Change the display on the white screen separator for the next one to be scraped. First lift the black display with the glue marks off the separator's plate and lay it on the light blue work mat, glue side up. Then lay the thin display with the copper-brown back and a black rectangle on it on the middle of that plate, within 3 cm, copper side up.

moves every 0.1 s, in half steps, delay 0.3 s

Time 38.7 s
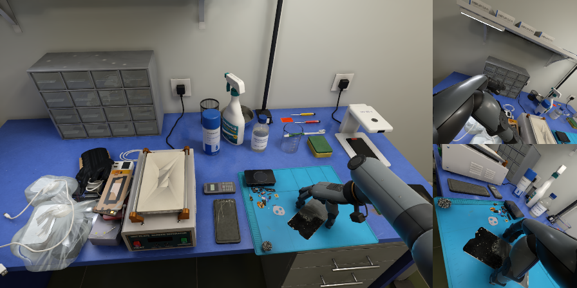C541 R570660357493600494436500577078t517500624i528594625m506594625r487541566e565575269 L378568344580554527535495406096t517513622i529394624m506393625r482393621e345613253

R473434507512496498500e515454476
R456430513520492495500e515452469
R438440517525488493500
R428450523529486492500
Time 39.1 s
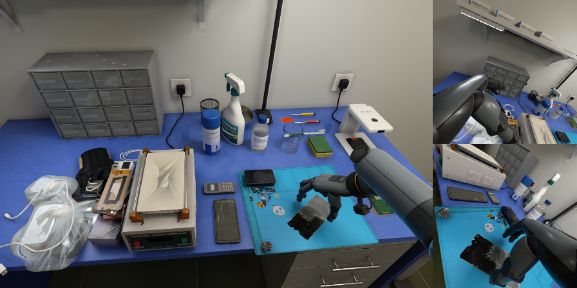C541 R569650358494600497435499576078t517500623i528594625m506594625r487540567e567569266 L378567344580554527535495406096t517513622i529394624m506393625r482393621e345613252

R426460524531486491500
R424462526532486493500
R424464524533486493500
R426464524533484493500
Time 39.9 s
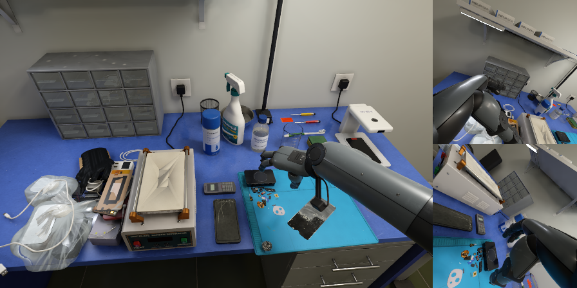C541 R539630369502592539420477556078t517500623i528594625m506594625r487541567e571558257 L378567344580554527535495406096t517513622i529394624m506393625r482393621e345613253

R438476517523488494500
R453482512516492497500
R465490508510494499500
R467488507510492499500e492490513
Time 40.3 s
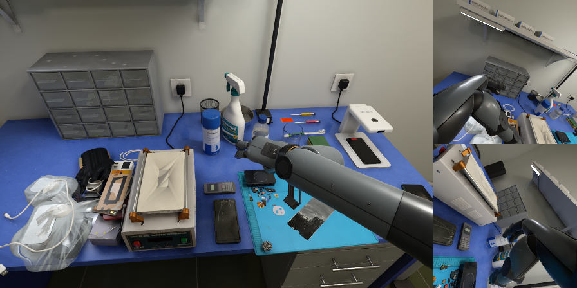C541 R522623375502581559413472541078t517500623i528594625m506594625r487541567e570557259 L378568344580554527535495406096t517513622i529394624m506393625r482393621e345613253

R464490506509492497500e484470522 Le501496496
R452486508511490496500e471450533 Le497498499
R429478514513488495500e462448543
R409476517513484495500e460462548
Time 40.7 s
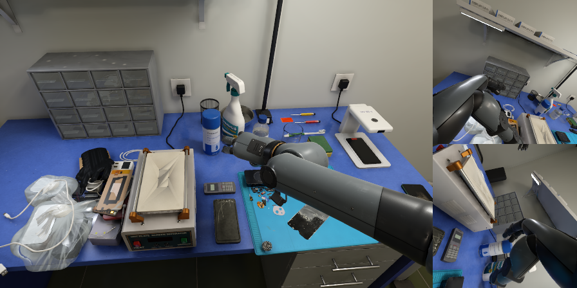C541 R514620377499575566411470534078t517500623i528594625m506594625r487541567e568555262 L378567344580554527535495406096t517513622i529394624m506393625r482393621e345613252

R403480513511480494500e461478547
R400486510505480496500e463488545
R398490506499480496500
R396492500494480496500
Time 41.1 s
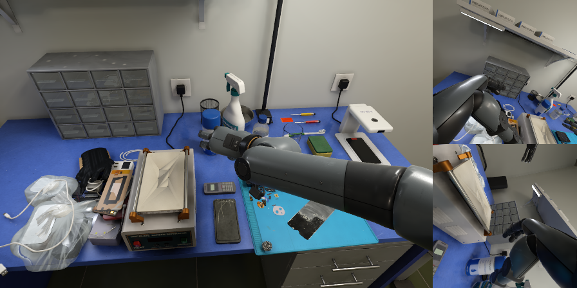C541 R497615380494569572407470521078t517500623i528594625m506594625r487541567e561546271 L377568344580554527535495406096t517513622i529394624m506393625r482393621e345613252

R396494494490480495500
R397494489483482495500
R399498482477484493500e455506541
R400500475472486493500e447498542
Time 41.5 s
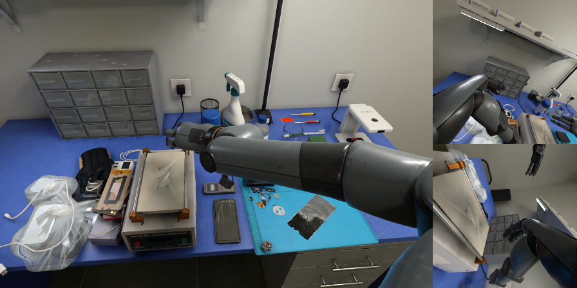C541 R475614381485571569404473507078t517500623i528594625m506594625r487541567e553544281 L378568344580554527535495406096t517513622i529394624m506393625r482393621e344613252

R405500470470490492500
R415502468467492490500
R421500468467492490500
R427504466465492491500
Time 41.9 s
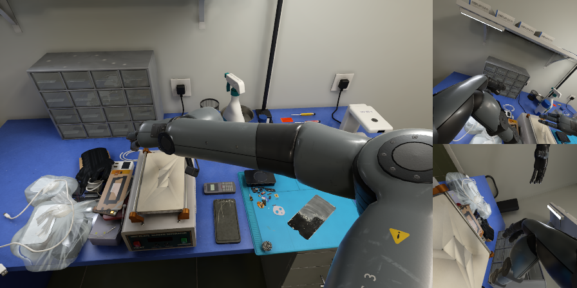C541 R453614376482583553402479500078t517500623i528594625m506594625r487541567e543546290 L378567344580554527535495406096t517513622i529394624m506393625r482393621e344613252

R427504466464494489500e432504530
R427510468466494488500e425506528
R433520472468494488500e423518527
R448538478468496488500e427528521
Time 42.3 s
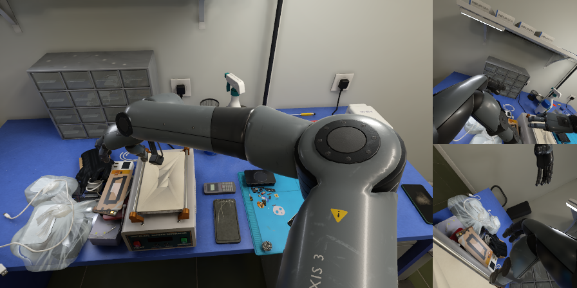C541 R436615368487595529401486498078t517500623i528594625m506594625r487541567e531547297 L378567344580554527535495406096t517513622i529394624m506393625r482393621e345613252

R464550487473498488500
R479554495478498491500
R490552497485500493500
R496538499492500494500
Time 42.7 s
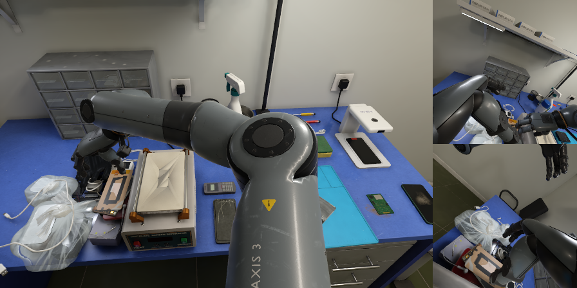C541 R424621361495600505400495497078t517500623i528594625m506594625r487541567e514551303 L377568344580554527535495407096t517513622i529394624m506393625r482393621e344613252

R500518500497500497500
hold
hold
R501514502500502500500t500504500i500496500m500496500
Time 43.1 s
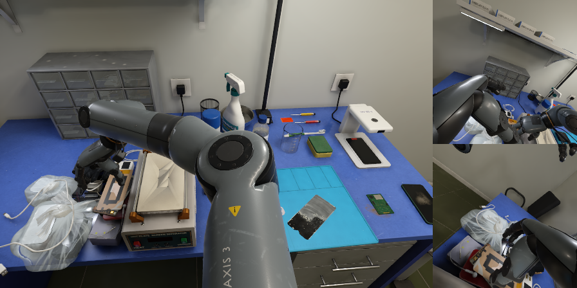C541 R422631360500600494400500496078t517500623i528594625m506594625r487541567e505559305 L378568344580554527535495406096t517513622i529394624m506393625r482393621e345613252

R499530503
R499542503500502500500t500502500i500501500m500499500
R499546504500504500500t500507501i500499500m500498500r500500499e488520502
R501548502t500501500m500499500r500499500e487520500
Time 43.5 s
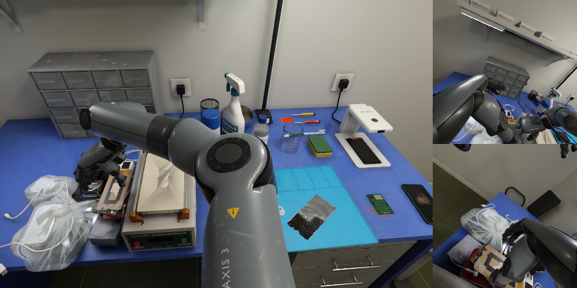C541 R422633360501600494400500497075t517501623i528592625m506592625r487541567e504560305 L378567344580554527535495406096t517513622i529394624m506393625r482393621e345613252

R500544500m500499500
R500538500
R501530502500502500500
R501522502r500501500
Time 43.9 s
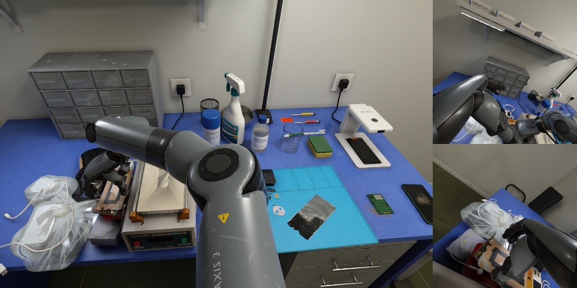C541 R422643361500600494400500499068t517505624i528591625m506590625r487540567e502564305 L378568344580554527535495406096t517513622i529394624m506393625r482393621e345613252

R499518498
hold
Ri500499500
Ri500498500
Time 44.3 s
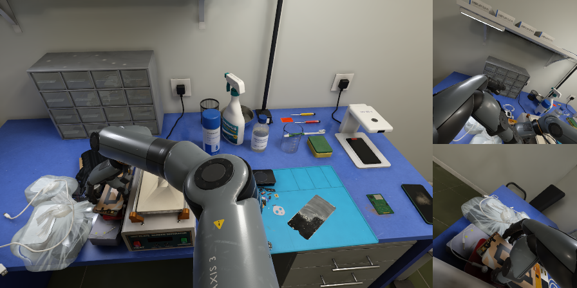C541 R422649361500600493400500500070t517504623i528591625m506590625r487540567e500569305 L378568344580554527535495406096t517513622i529394624m506393625r482393621e345613252

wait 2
Ri500501500m500494500
Rm500489500
Rm500488500
Rt500504500i500499500m500500499
Rt500513500i500495500m500500499r500500498
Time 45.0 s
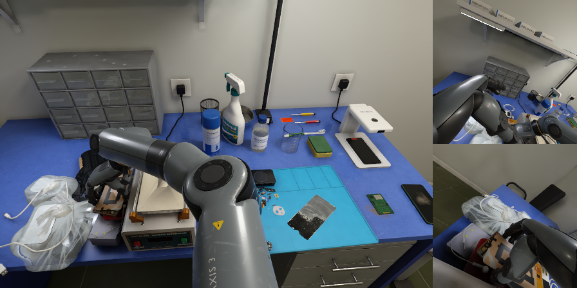C541 R421649361501600494400501500071t517503623i528591625m506589625r487541567e500570305 L378568344580554527535495406096t517513622i529394624m506393625r482393621e345613252

Rt501519500i499492500m500497499r500500497
Rt501519500m500493499
Rt501519500i499491501m500491499r500500497
Rm500490499r500500497
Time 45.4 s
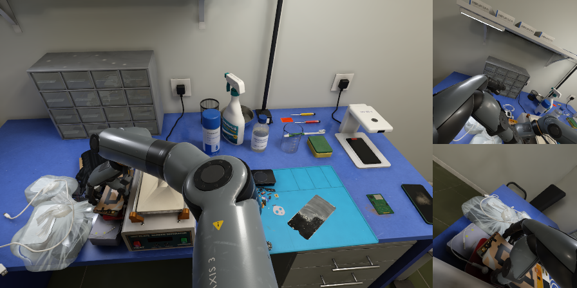C541 R422649361501600494400501500069t517503623i528591625m506586624r487541567e500570305 L378567344580554527535495406096t517513622i529394624m506393625r482393621e345613252

R500502500i499491500
Rm500491499r500500497
Rt500509500i500496500m500496499r500500499
Rt500501500i500501500m500501500r500500501
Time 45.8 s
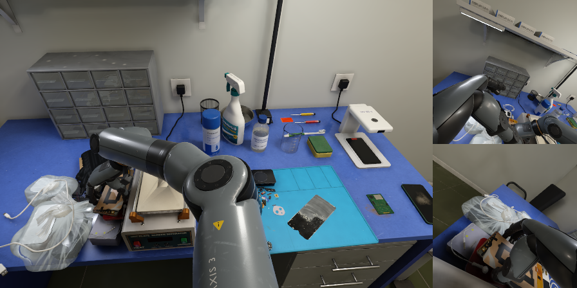C541 R422649361501600494400501500066t517505624i527590625m506586624r487541563e500569305 L378567344580554527535495406096t517513622i529394624m506393625r482393621e345613252

Rt500499500i500501500r500500502
Rt500499500i500502500m500502500
Rm500501500
hold
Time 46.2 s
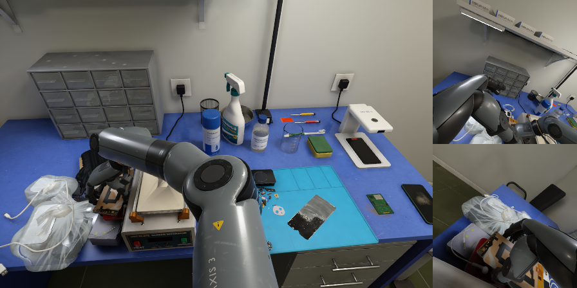C541 R422649361501600494400501500067t517504623i528590625m506586624r487541561e500569305 L378567344580554527535495406096t517513622i529394624m506393625r482393621e345613252

R500500500
R500496500
R500494500i500499500
hold
Ri500498500
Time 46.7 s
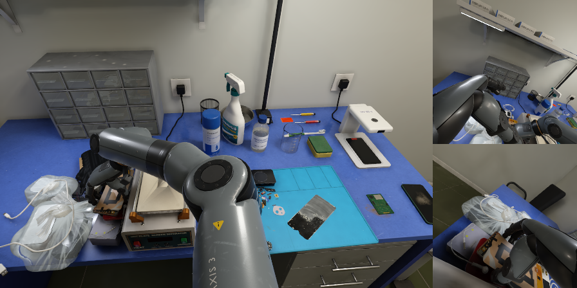C541 R422649361501600494400501500071t517503623i528592625m506588624r487541562e500569305 L378567344580554527535495406096t517513622i529394624m506393625r482393621e345613252

R500498500i500497500
hold
hold
hold
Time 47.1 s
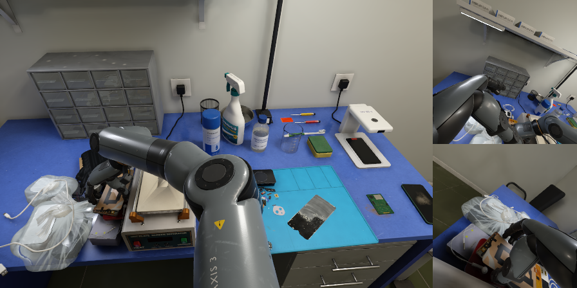C541 R422649361500600494400500500070t517503623i528591625m506588624r487541562e500569305 L378567344580554527535495406096t517513622i529394624m506393625r482393621e345613252

Rt500503500i500497500m500497500r500500504
Rt500509500i499491500m500492500
Rt500513500i499492500m500488500
Rt500503500i500499500m500499500
Rt501507500i500501500m500499499r500500499
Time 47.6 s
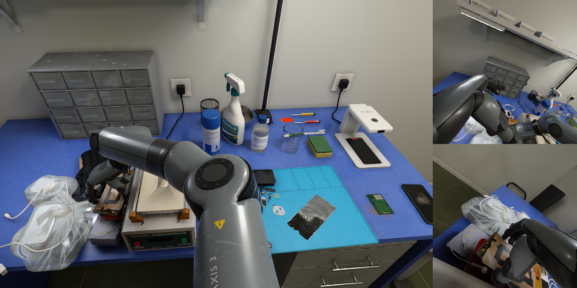C541 R422649361500600494400500500067t517504623i527588625m506587625r487540564e500569305 L378567344580554527535495406096t517513622i529394624m506393625r482393621e345613252

Ri500501500r500500497
Rt501508500i500496500m500495499
Rr500500497
hold
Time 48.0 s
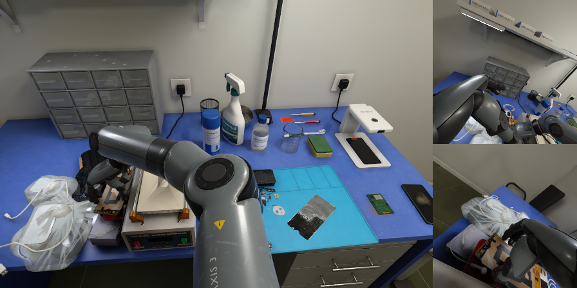C541 R422648361500600494400500500060t517508623i527585625m506585624r487541566e500569305 L378567344580554527535495406096t517513622i529394624m506393625r482393621e345613252

Rt500507500i500496500m500495500
hold
Rt500507500
R500498500
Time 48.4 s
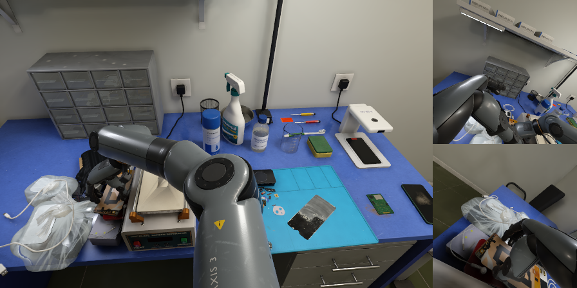C541 R422648361501600494400501500055t517510623i527582625m506582624r487541562e500569305 L378567344580554527535495406096t517513622i529394624m506393625r482393621e345613252

R499486498
R499470498
R500456500t500506500i500498500m500496500r500501499e509468501 Le501500502
R500440500t500507499m500495499r500501498e508462499
R501430497t500509499i500494500m500493499e514458497
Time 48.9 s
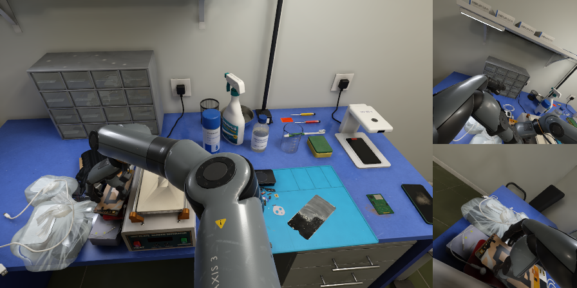C541 R422647361501600494400501500051t517513624i527580625m506581625r487541562e501568305 L378568344580554527535495406096t517513622i529394624m506393625r482393621e345613252

R506418498500500500500t501509499i499493500m500493499r500500498e516454499
R514416497t500501501i500496500m500497501r500499506e525452493
R516448497t500497501m500500501
Rt500503500i500497500m500498500r500499505
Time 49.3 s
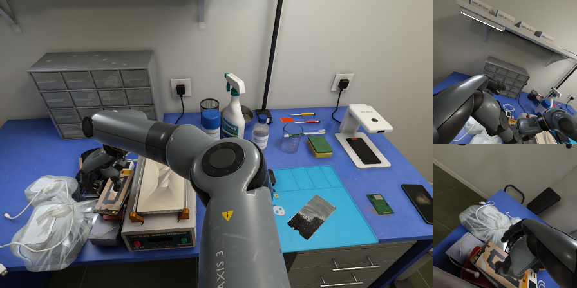C541 R422635361500600494400500500040t517520623i526578625m506576624r487542561e503560305 L377567344580554527535495406096t517513622i529394624m506393625r482393621e345613253

Rt500501500i500497500m500498500r500500502
Rt500504499
R498506505t500499500i500502500m500502500
R497516510500502500500t500490501i501510501m500509501
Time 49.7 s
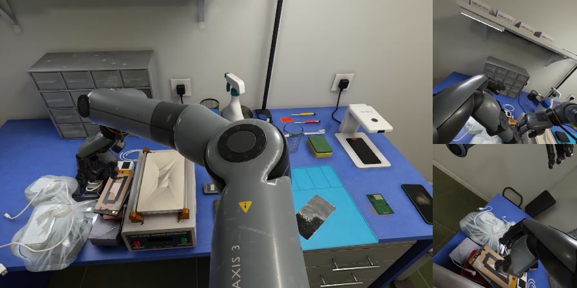C541 R424623360500600494400500500035t517522624i526573625m506573624r487540566e507554304 L378567344580554527535495406096t517513622i529394624m506393625r482393621e345613252

R493528517500504500500t499481500i502517500m500517500
R489538523500506500500t500480500i502516500m500517500
R490546525500506500500
R490550525500506500500
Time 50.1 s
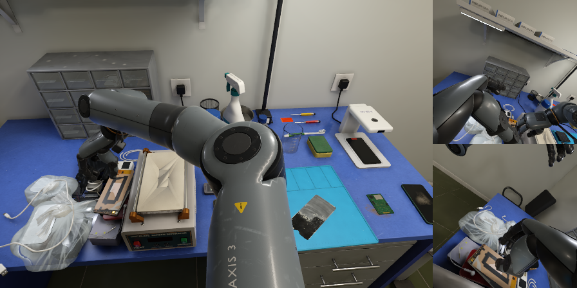C541 R424625362500600494400501500034t517523623i526574625m506574624r487540567e506555305 L378567344580554527535495406096t517513622i529394624m506393625r482393621e345613252

R492550520501506502500t500498500m500501500
R496546512
R498538507e482520498
R499530503
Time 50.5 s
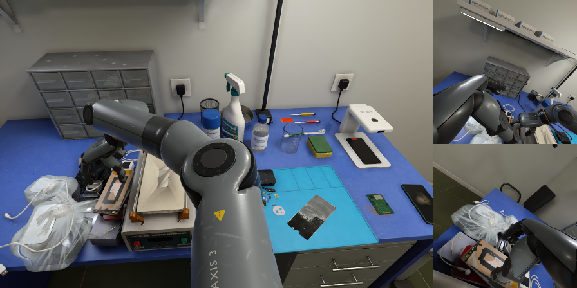C541 R421634367500600493400501505069t517504624i527589625m506590624r487540567e499563305 L377568344580554527535495406096t517513622i529394624m506393625r482393621e345613252

R499516503
hold
hold
hold
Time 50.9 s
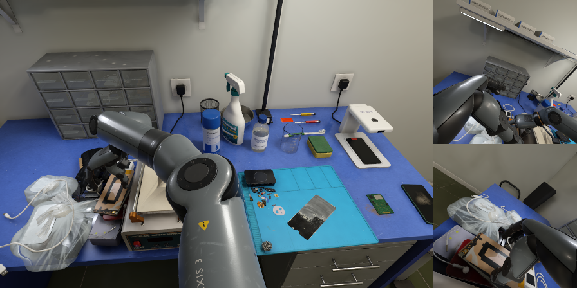C541 R420643368499600493400500506070t517503624i527589625m506590625r487540567e494569305 L378568344580554527535495406096t517513622i529394624m506393625r482393621e345613253

hold
R500510500
R498518501500502500500
R497520499
R497516499
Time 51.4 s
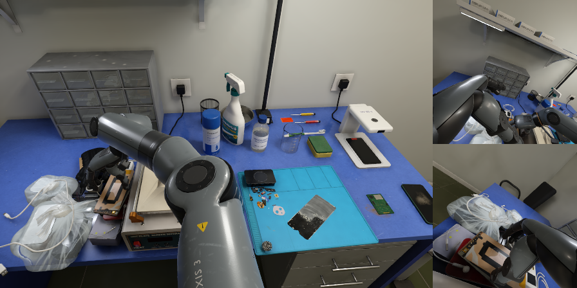C541 R420644369499600494400500506070t517503624i527589625m506590625r487540567e494569305 L378567344580554527535495406096t517513622i529394624m506393625r482393621e345613253

R500510500
hold
hold
R500502500
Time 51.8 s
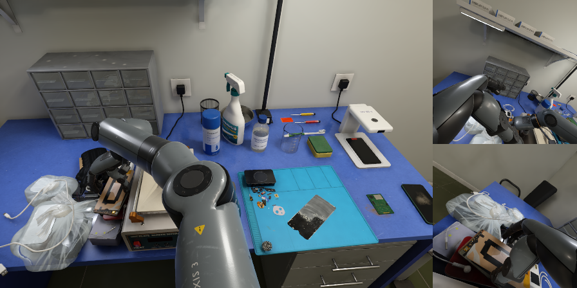C541 R420648369499600493400500507070t517503624i527589625m506590625r487540567e493572304 L378568344580554527535495406096t517513622i529394624m506393625r482393621e345613253

R500504500
hold
R500504500500500500500
hold
Rt499501500
Rt499504500i500498500m500497500
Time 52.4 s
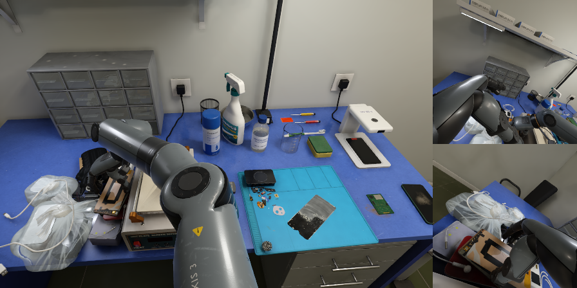C541 R420648369500600494400500507070t517503624i527589625m506590625r487540567e492572304 L378567344580554527535495406096t517513622i529394624m506393625r482393621e345613253

Rt500509500i499493500m500492500
Rt500513500i499489500m500488500
Rt500513500i499489500m500488500
Rt500512500i499489500m500501500
Rt501500500i500500499m500499500
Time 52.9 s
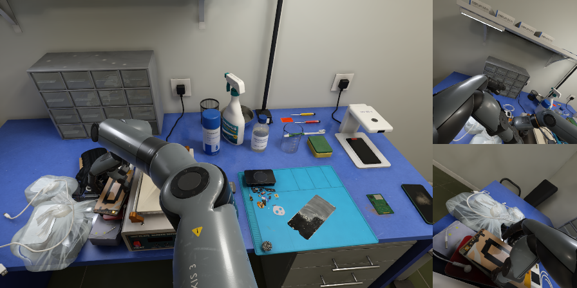C541 R420648369500600494400500507063t517506623i527585625m506585625r487540567e492572304 L378567344580554527535495406096t517513622i529394624m506393625r482393621e345613253

Rt500506500i500499499m500497499r500500499
Rt501507499i500499499m500494499r500500497
Rt500505500i500499500m500496499
Rt501506500m500496500r500500497
